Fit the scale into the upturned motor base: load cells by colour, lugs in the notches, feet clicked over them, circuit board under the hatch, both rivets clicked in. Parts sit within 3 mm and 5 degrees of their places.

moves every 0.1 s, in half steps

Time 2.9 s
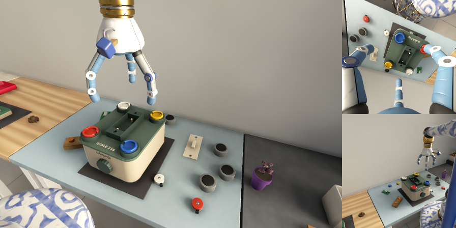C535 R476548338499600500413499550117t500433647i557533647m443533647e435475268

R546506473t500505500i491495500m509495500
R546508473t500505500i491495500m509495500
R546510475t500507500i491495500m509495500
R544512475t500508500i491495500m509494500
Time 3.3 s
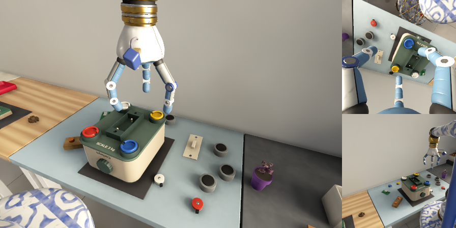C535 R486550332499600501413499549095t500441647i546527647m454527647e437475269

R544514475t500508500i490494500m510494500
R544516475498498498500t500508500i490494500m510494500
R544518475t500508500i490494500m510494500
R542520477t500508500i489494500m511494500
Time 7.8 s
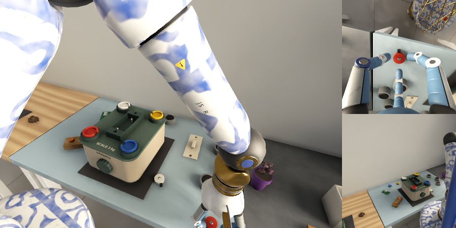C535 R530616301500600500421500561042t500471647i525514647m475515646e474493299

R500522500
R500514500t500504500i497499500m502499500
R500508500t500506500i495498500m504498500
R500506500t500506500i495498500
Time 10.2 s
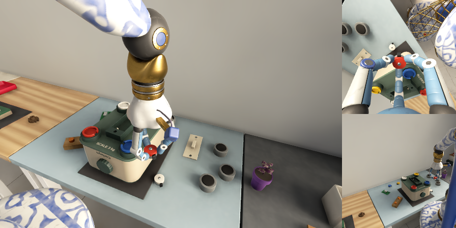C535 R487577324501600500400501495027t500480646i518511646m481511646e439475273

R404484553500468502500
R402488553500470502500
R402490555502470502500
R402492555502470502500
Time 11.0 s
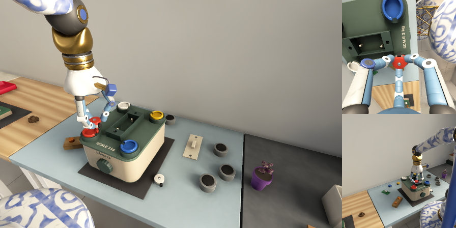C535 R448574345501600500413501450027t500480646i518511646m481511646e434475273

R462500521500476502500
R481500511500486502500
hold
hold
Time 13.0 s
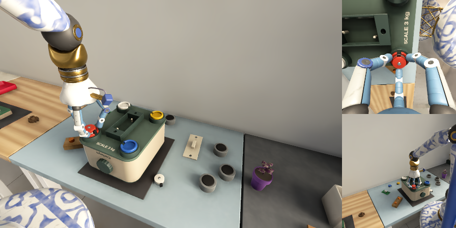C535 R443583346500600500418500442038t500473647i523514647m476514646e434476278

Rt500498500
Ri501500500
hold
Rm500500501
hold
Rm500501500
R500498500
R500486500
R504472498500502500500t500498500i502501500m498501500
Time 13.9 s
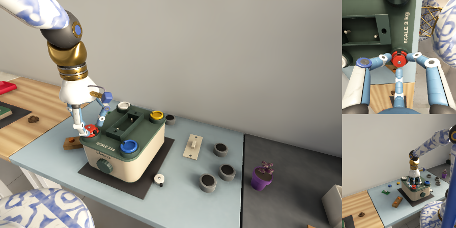C535 R443580346500600500418500442039t500472647i524514647m476514647e434475278

R525466492500512500500
R549470486500520500500
R570482481498526502500
R580494478498532504500
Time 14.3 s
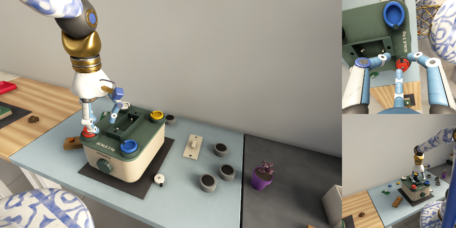C535 R455575342498600500410498457043t500471647i525515647m475515647e434475274

R584504476498532506500
R584508474498532506500
R582510476498532504500
R582516476498532504500
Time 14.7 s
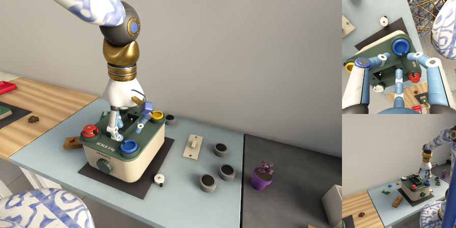C535 R473577337493600499402493481043t500471647i525515647m475515647e438476277

R580524478498532504500
R578532478500532504500
R570544479500532506500
R559556482500532504500e534518553
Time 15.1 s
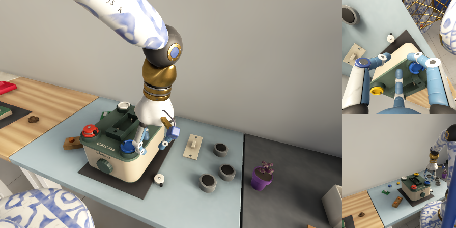C535 R490586333488599501401488506043t500471647i525515647m475515647e445478286

R541570489500532502500
R521580494500532500500
R508582495500532498500
R502576498500532498500
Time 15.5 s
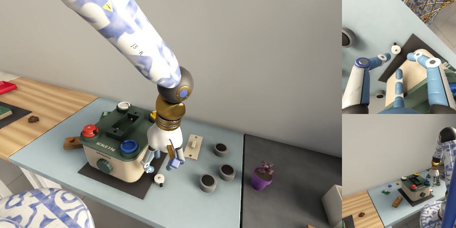C535 R494603331488599503406487530043t500471647i525515647m475515647e453483297

R498560500500530498500
R498540500502524498500
R500518500502514498500
R500504498
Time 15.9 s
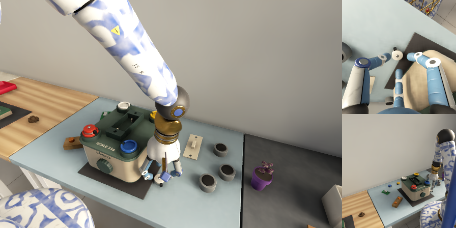C535 R494611331489599506411488544043t500471647i525515647m475515647e456486302

hold
hold
R502514502
R502528502
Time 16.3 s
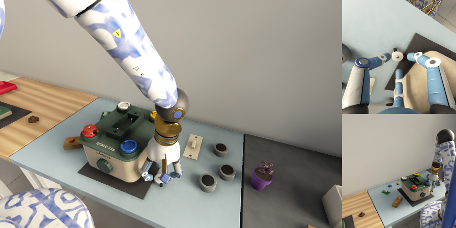C535 R495613332489599506411488544043t500471647i525515647m475515647e457487303

R502530502
R500528502
R500522502
R500514500t500504500i497498500m503498500
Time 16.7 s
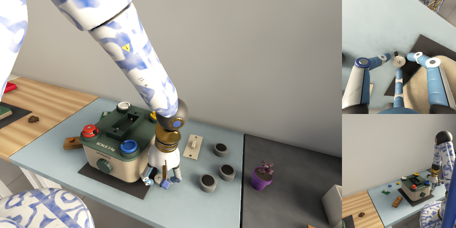C535 R495619332489599506411488544043t500471647i525515647m475515647e460490306

R500508500t500506500i495497500m505497500
R500506500t500506500
Rt500506500i495497500m505497500
Rt500502500i498499500m502498500
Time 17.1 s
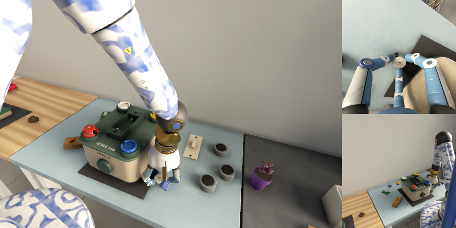C535 R495620332489599506411488544030t500478647i520512647m480512647e461491306

Rt500504498i495497498m505497498
Rt500507497i491495496m509495496
R500498500t500509496i488493494m511494494
R500490500m511494495
R500478500
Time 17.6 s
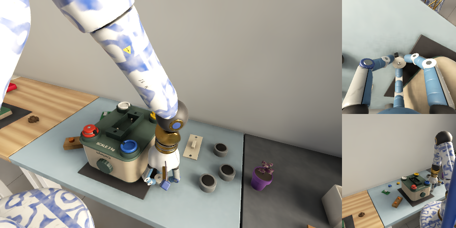C535 R495619332489599506411488544027t500479646i519511646m481511646e461490306

R500458500m510495496
R500440500e466476475
R500420500
R500406500
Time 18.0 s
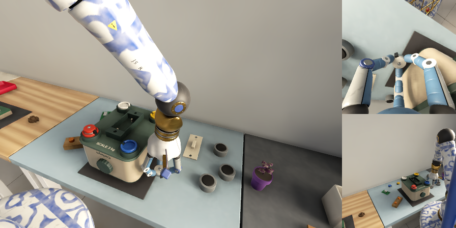C535 R495606332490599506411488544027t500479646i519511646m481511646e454484300

R502402498
R498404504498498502500
R486412521498488502500
R475424540500480500500
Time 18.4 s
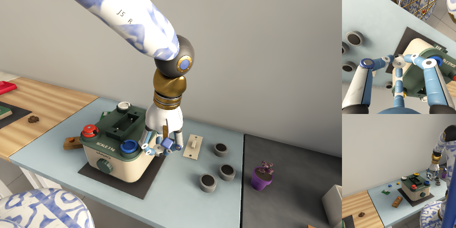C535 R493585334489599505409488541027t500479646i519511646m481511646e446479289

R461446559500474500500
R452466573500470500500
R448478582500468500500
R446484582498470496500
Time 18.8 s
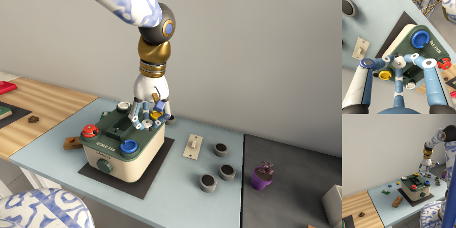C535 R483576349489599502403489520027t500479646i519511646m481511646e443479291

R444490582498470494500
R444494582500470494500
R444496582502470496500
R446496580502470496500e483518545
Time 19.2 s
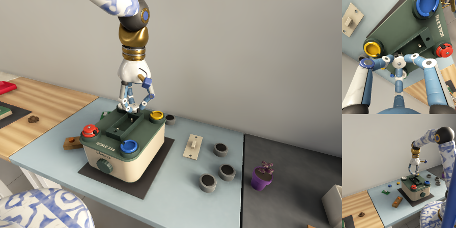C535 R471574367494600499400494497027t500479646i519511646m481511646e441482300

R450498574502470494500
R453500567502470494500
R466500550502472494500
R478500532502476494500
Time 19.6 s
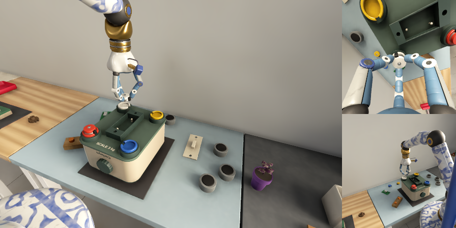C535 R461574381498600499403498474027t500479646i519511646m481511646e438486308

R489498515502486496500
R496498504
R500500500
hold
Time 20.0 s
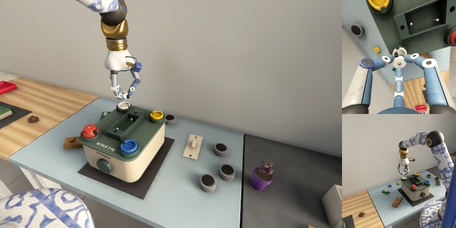C535 R459574383500600500405500468027t500479646i519511646m481511646e437487309

R500502500
R498510500
R496520500
R494524500
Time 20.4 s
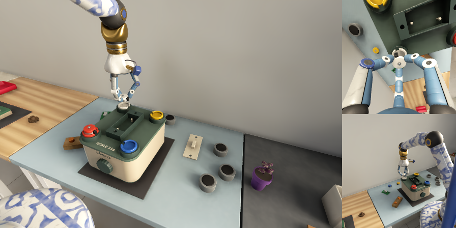C535 R459577383500600500405500468027t500479646i519511646m481511646e437487310

R496524500
R498520498
R500516498
R500512500
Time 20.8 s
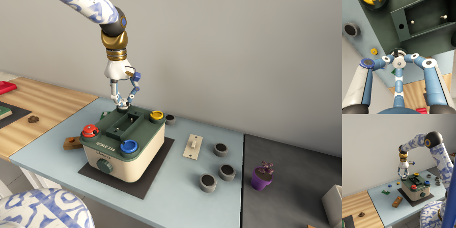C535 R458582383500600500405500468027t500479646i519511646m481511646e437488311

R500510500t500506498i492496497m507495497
Rt500502499i497498499m502498499
Rt500499500i501500500m500501500
Rt500499500i501501500m499501500
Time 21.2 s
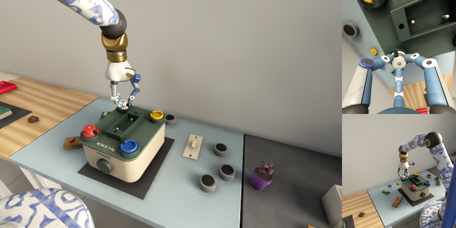C535 R458582383500600500405500468029t500478647i520511646m480511646e437488311

Rt500498500i502501500m499501500
Rt500498500i502501500m498501500
Rt500497500i503502500m497502500
R500500500t500497500
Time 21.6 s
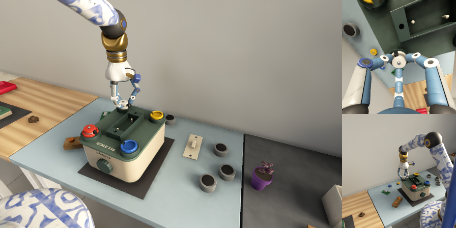C535 R458582383500600500405500468035t500475647i522513646m478513646e437488311

hold
Rt500498500m499501500
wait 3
R500486500
R500470504t500498500i502501500m498501500
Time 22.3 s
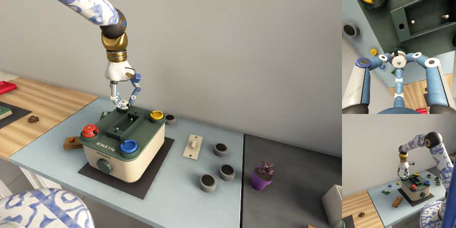C535 R458581383500600500405500468039t500472647i523513647m477514646e437488311

R494466522
R490470547t500499500
R484486575500502500500
R479504591
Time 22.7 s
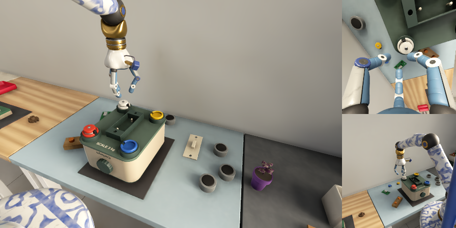C535 R456575393500600500405500469043t500471647i525514647m475515646e437492317

R477522595
R479536593
R482550585
R482566575
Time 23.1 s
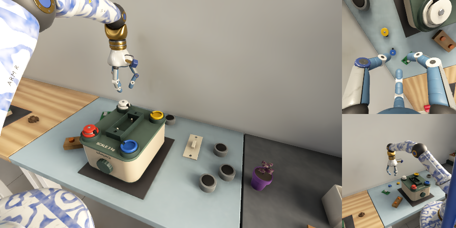C535 R451583413500600499405500469043t500471647i525514647m475515646e438509334

R486580559
R489588545
R494586530
R497580516
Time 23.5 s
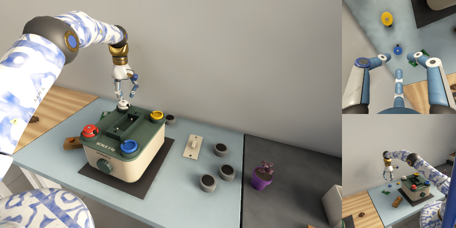C535 R449601424500600499405500469043t500471647i525514647m475515646e438526344

R500562506502502500500e493526512
R500542502
R500520502
hold
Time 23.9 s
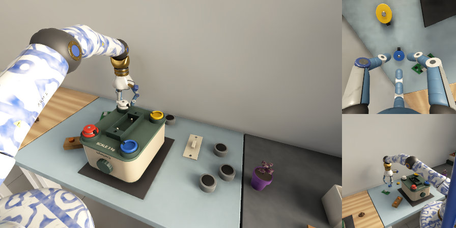C535 R448611425500600500405500470043t500471647i525514647m475515646e437531346

hold
hold
R500512500
R498526500
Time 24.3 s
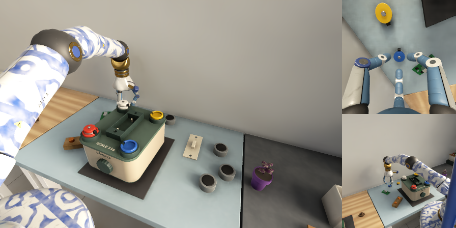C535 R448613425500600500405500470043t500471647i525514647m475515646e437531346

R498530500
R500528500
R500522500
R500514500t500503500i498499500m502499500
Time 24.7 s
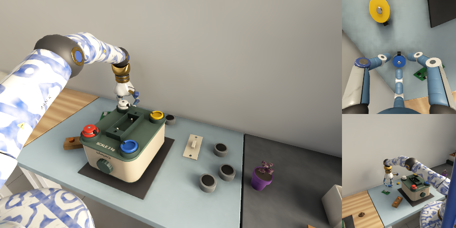C535 R448619425500600500405500470043t500471647i525514647m475515646e437534347

R500508500t500505500i496498500m507496500
R500504500t500505500i496498500m505497500
Rt500505500i496498500
R500500500t500505500i496498500m504498500
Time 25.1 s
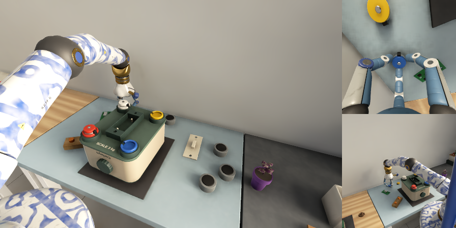C535 R448620425500600500405500470031t500477647i521512647m480512646e437535347

Ri496498500
Rt500502499i497498499m503498499
R500498500t500505497i493495496m507495496
R500490500t500508496i489493494m511493494
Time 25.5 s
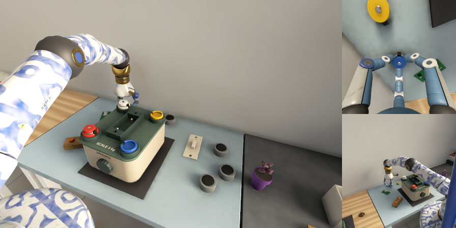C535 R448619425500600500405500470027t500479646i519511646m482511646e437535347

R500478500500502500500i490494495m510494495
R500462498500510500500i490495496
R500448498500520500500m509495496
R500442498500530500500
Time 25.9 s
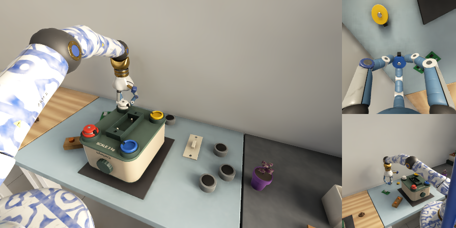C535 R448610425500600500402500481027t500479646i519511646m482510646e437531346

R502440496500536500500
R503442492500536500500
R503444490498536500500
R503444488498538500500
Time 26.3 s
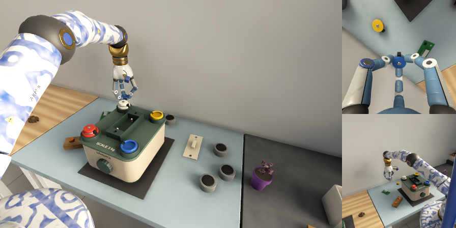C535 R449597423500600500400500509027t500479646i519511646m482510646e436525344

R503444486500538500500
R503444480500538500500
R506446476500538500500
R508450475500536500500
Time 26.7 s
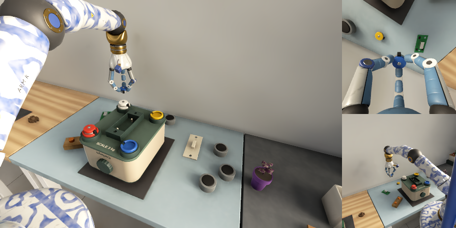C535 R450585419500600501408500538027t500479646i519511646m482510646e435516339

R508454469500536500500
R509458463498536500500
R509462457498538500500e484456467
R512470453500538500500e483454463
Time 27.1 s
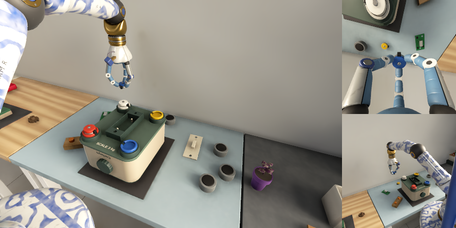C535 R452577410500600500422500563027t500479646i519511646m482510646e433506332

R514478449500536500500
R514486445498536500500
R512490445498538500500
R514494445500538500500
